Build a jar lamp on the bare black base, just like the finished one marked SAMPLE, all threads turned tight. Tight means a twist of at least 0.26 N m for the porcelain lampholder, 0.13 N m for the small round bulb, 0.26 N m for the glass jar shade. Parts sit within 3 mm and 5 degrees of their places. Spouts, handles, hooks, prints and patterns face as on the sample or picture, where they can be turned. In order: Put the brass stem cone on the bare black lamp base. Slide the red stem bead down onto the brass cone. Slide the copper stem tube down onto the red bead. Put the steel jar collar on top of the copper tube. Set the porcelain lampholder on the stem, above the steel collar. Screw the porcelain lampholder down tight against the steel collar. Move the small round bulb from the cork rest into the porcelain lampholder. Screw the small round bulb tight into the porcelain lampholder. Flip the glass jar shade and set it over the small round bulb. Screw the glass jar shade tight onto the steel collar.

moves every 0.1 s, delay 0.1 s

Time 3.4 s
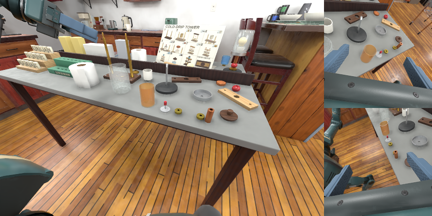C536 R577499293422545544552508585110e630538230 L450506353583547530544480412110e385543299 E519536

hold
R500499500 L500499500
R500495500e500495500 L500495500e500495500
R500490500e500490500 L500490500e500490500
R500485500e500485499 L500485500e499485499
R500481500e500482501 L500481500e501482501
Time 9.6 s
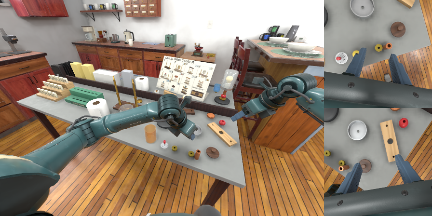C536 R582581350483589542592500538067e615553258 L527597335539588527563496423047e432572319 E519536

L531536492498498506500
L524528493498499505500
L516518496499499503500
hold
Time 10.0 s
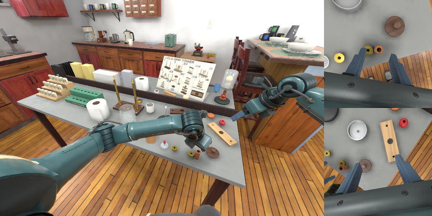C536 R582581350483589542592500539067e615552258 L539611332530592526565500424047e448576317 E519536

hold
L500499500
hold
L501505501
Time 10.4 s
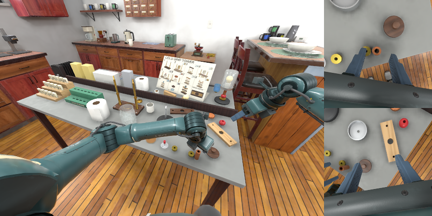C536 R582581350483589542592500539067e615552258 L540612332530592526565500424047e450576317 E519536

L501515502
L503526503499501500500
L505532504
L505531505
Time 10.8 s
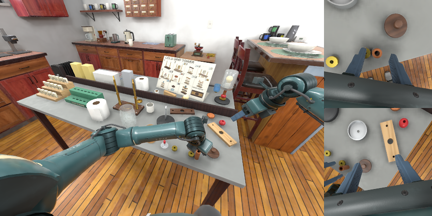C536 R582581350483589542592500539067e615552258 L541619333530592525565500424047e450578316 E519536

L503525503
L502516501
hold
L500502500
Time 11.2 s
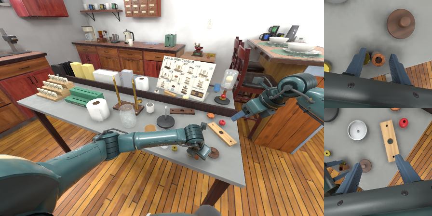C536 R582581350483589542592500539067e615552258 L542629334531592525565499424047e451582313 E519536

hold
L500500500500500500471
hold
hold
hold
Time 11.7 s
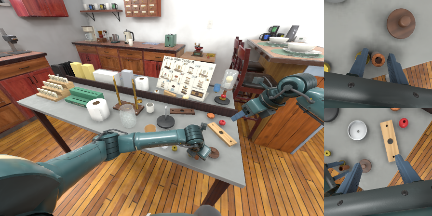C536 R582581350483589542592500539067e615552258 L542629334531592525565499424034e451582313 E519536

hold
hold
hold
L500500500500500500494
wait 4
L501488502
L502476502
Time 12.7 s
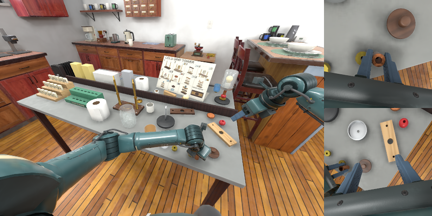C536 R582581350483589542592500539067e615552258 L542629334531592525565500424022e451582313 E519536

L502462501
L498454498500501500500
L491450493500502500500
L485453488501503500500
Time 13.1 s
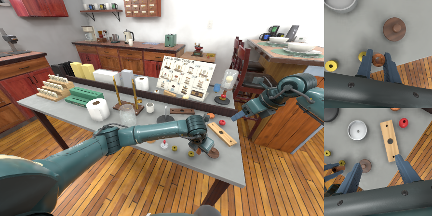C536 R582581350483589542592500539067e615552258 L542615334531592525564499423022e452577317 E519536

L481455485501504500500
L479456483500504500500
L478458482500503500500
L479462482500503500500
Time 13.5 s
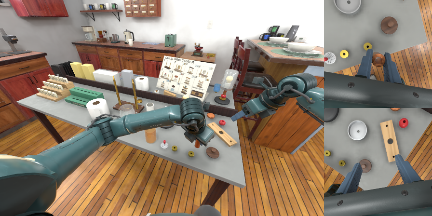C536 R582581350483589542592500539067e615552258 L535596328532591524560500420022e447570320 E519536

L483470486500502500500
L487478489500502500500e492484506
L493489494e493486505
hold
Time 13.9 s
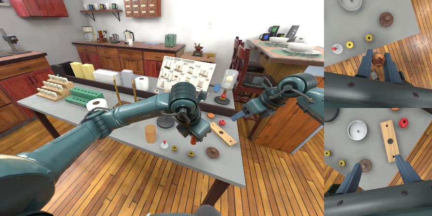C536 R582581350483589542592500539067e615552258 L528583322533591523558500418022e444564323 E519536

hold
hold
hold
B502502502
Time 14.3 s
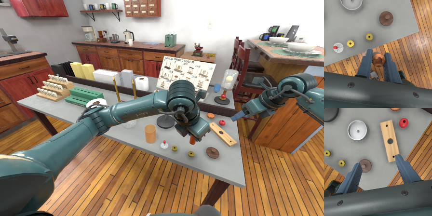C536 R582581350483589542592500539067e615553258 L528582322533591523557500418022e443563323 E519536

B507506505
B512511510
L499500502 B517516514
R499501501 B521520517
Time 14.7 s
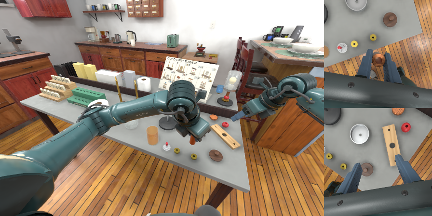C536 R582581350483589542592500539067e616553256 L527582322533591523557500418022e444563323 E519536

B526524520
B529527524
B533531528
B535533530
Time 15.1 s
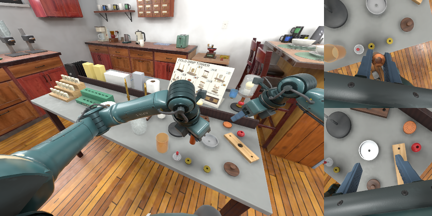C536 R582581350483589542592500539067e616553255 L527582322533591523557500418022e445563322 E519536

B538536531
B540538533
B542540535
B543541536
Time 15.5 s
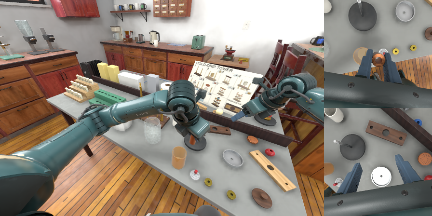C536 R582581350483589542592500539067e617553254 L527582322533591523557500418022e445563321 E519536

B543542536
B543541536
B542540535
B541539534
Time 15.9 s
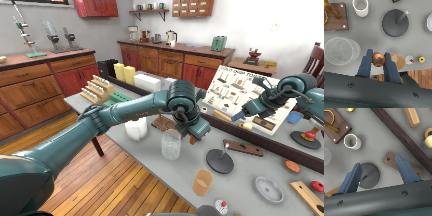C536 R582581350483589542592500539067e617553253 L528582322533591523557500418022e445563321 E519536

B539537532
B537535531
B534532528
B531529526
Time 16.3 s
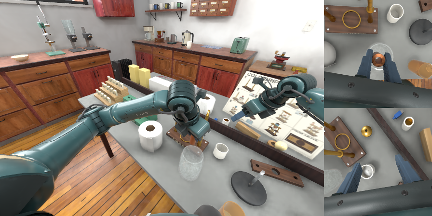C536 R582581350483589542592500539067e617553254 L528582321533591523557500418022e445563321 E519536

B527526522
B523522519
B519517515
B514513512
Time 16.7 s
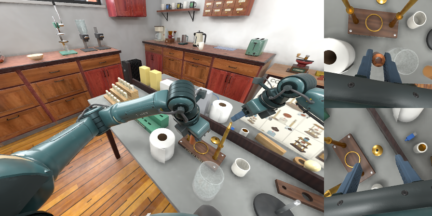C536 R582581350483589542592500539067e616553256 L528582321534591523557500418022e444563322 E519536

B509508508
B505504504
hold
hold
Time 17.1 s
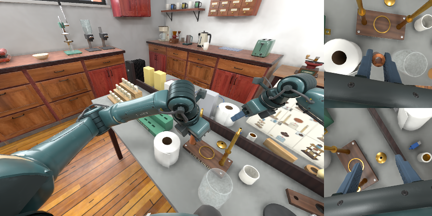C536 R582581350483589542592500539067e616553258 L528582322534591523557500418022e443563323 E519536

hold
hold
hold
hold
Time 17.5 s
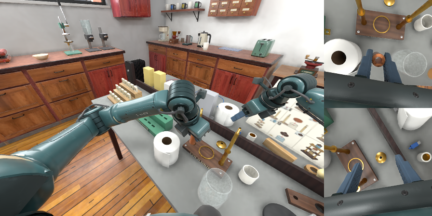C536 R582581350483589542592500539067e615553258 L528582322533591523557500418022e443563323 E519536

hold
E487503
E462509
E427518
E394526
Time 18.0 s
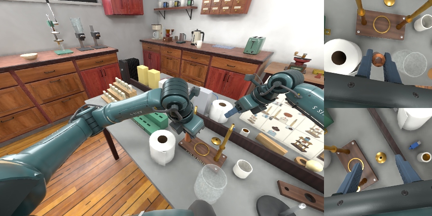C537 R572581356479589540589500546067e613552267 L520582324532591526564500423022e436562319 E514537

E370532
E359534
E362533
E380529
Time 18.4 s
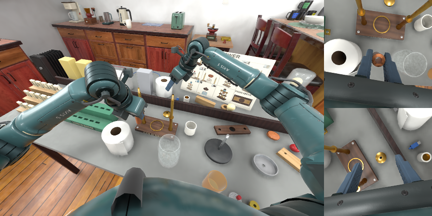C545 R498578378462589525554500584067e577549321 L469579324514591538594500465022e398559278 E484545

E411522
E448513
hold
hold
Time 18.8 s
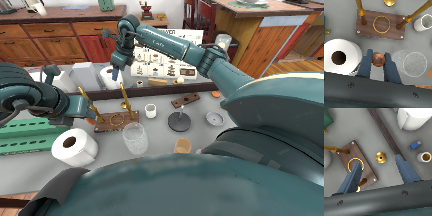C550 R444576370456589509520500598067e539548346 L437577309500591541600500501022e387558240 E463550

hold
hold
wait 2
R499512500
R498525500500499500500
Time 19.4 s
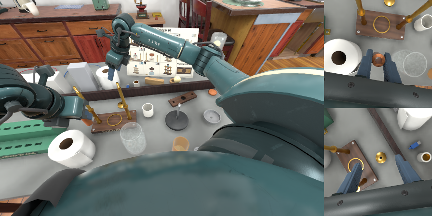C550 R442576369456589509518500598067e537548346 L435577308499591541600500503022e387558238 E462550

R497539500
R496546500500498500500
R496552499500498500500
R496552499500498500500
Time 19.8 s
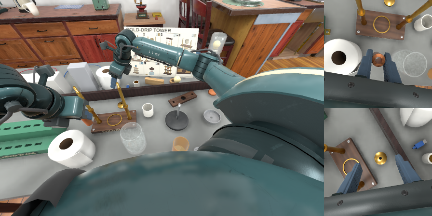C550 R441590369456589508517500599067e537553345 L435577308499591541600500503022e387558238 E462550

R496551500500498500500
R496548500
R497538499500499500500
R498527499
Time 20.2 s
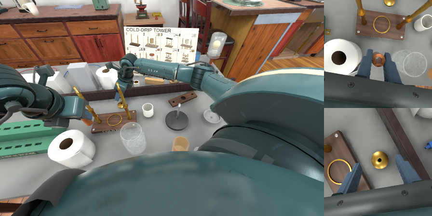C550 R439611369455589506514500599067e535562342 L435577308499591541600500503022e387558238 E462550

R499514500
hold
hold
hold
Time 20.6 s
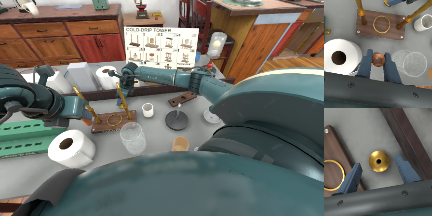C550 R438619369455589506513500599067e534565340 L435577308499591541600500503022e387558238 E462550

hold
hold
R500499500
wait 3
R497512500
R494523500500499501500
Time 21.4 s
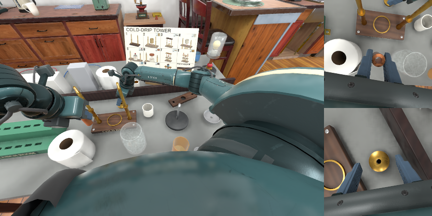C550 R438618369455589506514500599067e534564340 L435577308499591541600500503022e387558238 E462550

R494528500
R495522501
R498513500
hold
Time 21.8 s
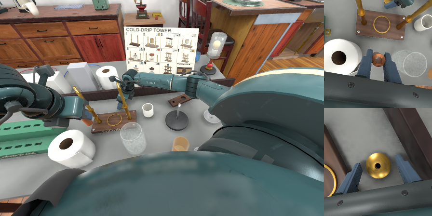C550 R436628369455589506513500599067e531568338 L435577308499591541600500503022e387558238 E462550

hold
R500502500499500499479
hold
hold
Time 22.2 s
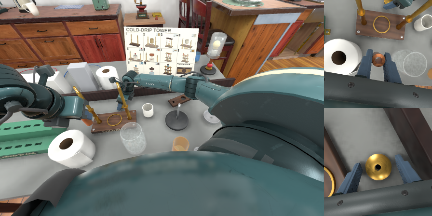C550 R436628369455589506513500599063e530568338 L435577308499591541600500503022e387558238 E462550

R500502497
hold
hold
R500502498499500500496
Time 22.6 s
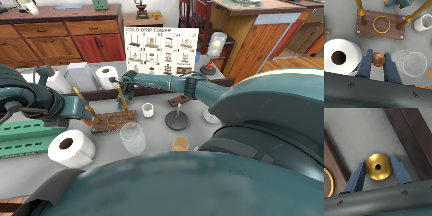C550 R436628369455589506513500599050e530568338 L435577308499591541600500503022e387558238 E462550

hold
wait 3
R503490498
R508478498
R516463499
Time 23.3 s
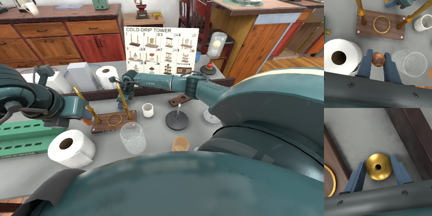C550 R437626368455589506513500599050e531568338 L435577308499591541600500503022e387558238 E462550

R526459496500499500500
R535461494500498500500
R541466492500498500500
R545471490500498500500
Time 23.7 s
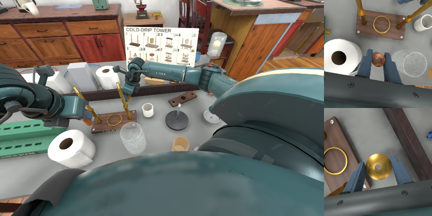C550 R448611367455589505511500599050e543562342 L435577308499591541600500503022e387558238 E462550

R547473488500498500500
R548477486499498499500
R548478484499498499500
R548479483500498500500
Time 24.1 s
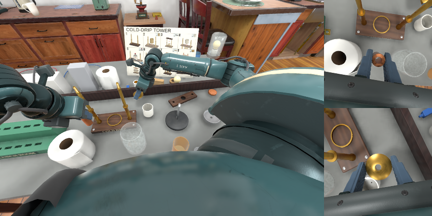C550 R468601362455589504509500600050e563556340 L435577308499591541600500503022e387558238 E462550

R547480482500498500500
R547481481500497500500
R547482480
R548484479500498500500
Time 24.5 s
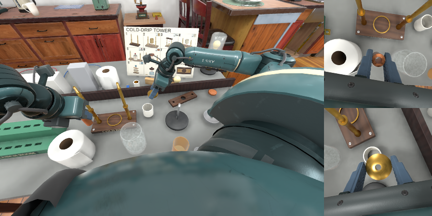C550 R487593354455589503506500600050e582546334 L435577308499591541600500503022e387558238 E462550

R548487478500498499500
R547493478500498500500
R544500479500498500500
R535506483
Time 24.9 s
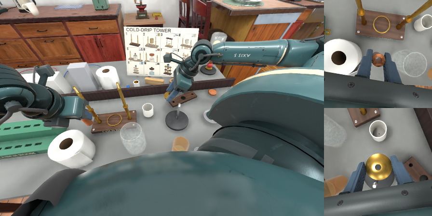C550 R507588346455589502504500600050e599530320 L435577308499591541600500503022e387558238 E462550

R525507488499499500500
R513505494499499500500
hold
hold
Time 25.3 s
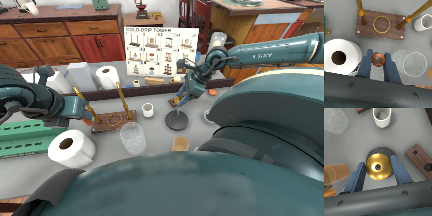C550 R515591341454589501503500600050e605519310 L435577308499591541600500503022e387558238 E462550

R500499500
R500500500
R500503499500500498500
R500507498500500496500
R500509498500500496500
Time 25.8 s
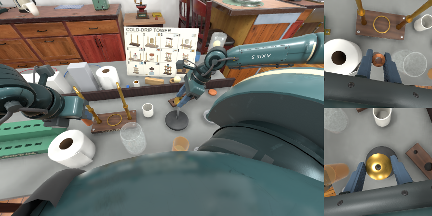C550 R515592341456590501503500600050e605520310 L435577308499591541600500503022e387558238 E462550

R500510499500500496500
R500510500
R499509500
R499508500
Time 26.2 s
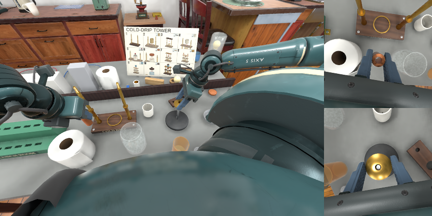C550 R515596341460592501502500600050e604522313 L435577308499591541600500503022e387558238 E462550

R499507500
R500506500500500504500
R500505500500500506500
R500503500500500505500
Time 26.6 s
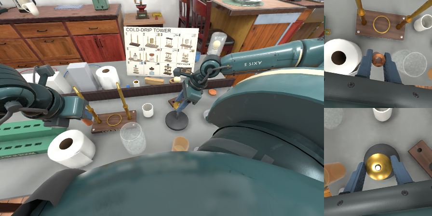C550 R515599341457590501502500600050e603523314 L435577308499591541600500503022e387558238 E462550

hold
hold
R501499500
hold
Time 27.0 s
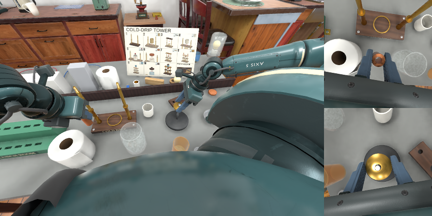C550 R515600341455589501502500600050e604521313 L435577308499591541600500503022e387558238 E462550

R500501500
R500509500
R500519500
R500527500
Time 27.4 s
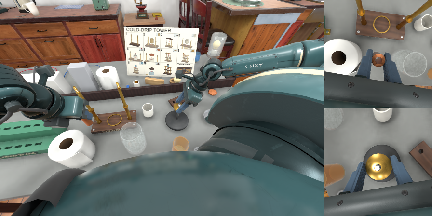C550 R515602341455589501502500600050e604522313 L435577308499591541600500503022e387558238 E462550

R500531500501500500500
R500533500
R500532500
R500526500
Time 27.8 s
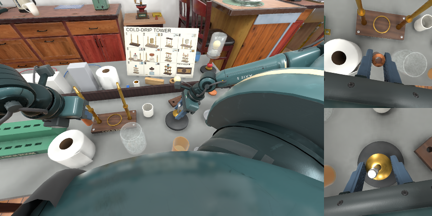C550 R515615341455589501502500600050e602527317 L435577308499591541600500503022e387558238 E462550

R501519501
R501513501
R500509500
R500505500
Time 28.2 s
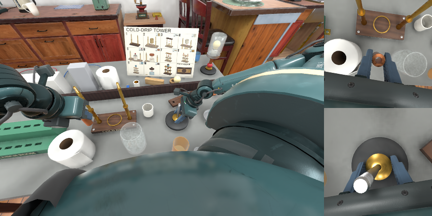C550 R515623341455589501502500600050e600532320 L435577308499591541600500503022e387558238 E462550

hold
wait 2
R500501501
R500501501500500500518
hold
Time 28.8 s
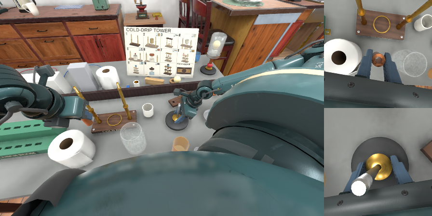C550 R515623341455589501502500600050e600532320 L435577308499591541600500503022e387558238 E462550

hold
hold
R501499497
R504489497
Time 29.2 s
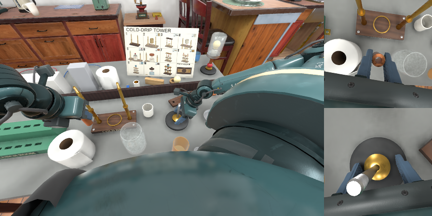C550 R515623341455589501502500600068e599532320 L435577308499591541600500503022e387558238 E462550

R507476499
R512462500
R515453499e514467475
R516449498e514469470
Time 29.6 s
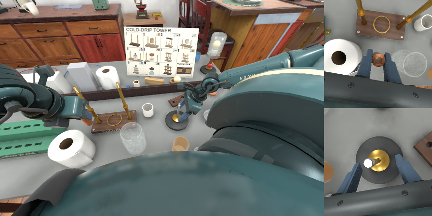C550 R519612341455589501502500600068e602525316 L435577308499591541600500503022e387558238 E462550

R517450499500501500491e513471467
R523458504500506500500e512473465
R529469510500512500500
R531483514500516501500
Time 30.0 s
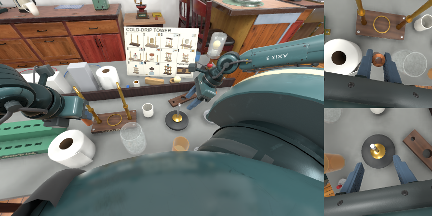C550 R528593342455589504508499600059e608512302 L435577308499591541600500503022e387558238 E462550

R532494517500518501500
R531502517500519500500
R531505518500520500500
R530508518500519500500
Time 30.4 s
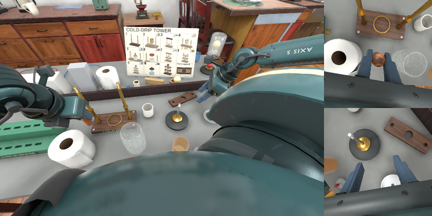C550 R541590349457589516534499594059e610506292 L435577308499591541600500503022e387558238 E462550

R530510519500519500500
R530512519500519500500
R531512519501519500500
R530512518501519500500
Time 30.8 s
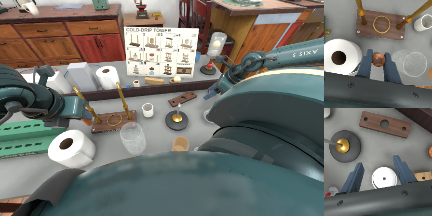C550 R553595356463589527558500581059e609503290 L435577308499591541600500503022e387558238 E462550

R530512518500519500500
R530513518500519500500e497499508
R531513518500520500500e496499509
R531513518501520500500e495498511
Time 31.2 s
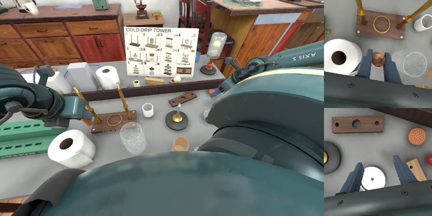C550 R566600364471589536578500562059e608502293 L435577308499591541600500503022e387558238 E462550

R530513518501519499500
R530513518500519499500
R531513519500519500500
R531513519501519500500
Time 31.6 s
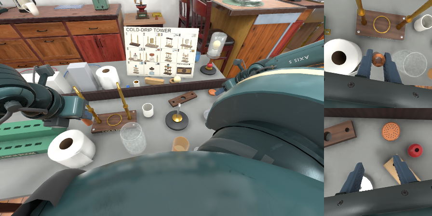C550 R579605371483589543592499538059e605501298 L435577308499591541600500503022e387558238 E462550

R531514518501519500500
R531514518501519500500
R531513518500519500500
R527512515500518500500e502515508
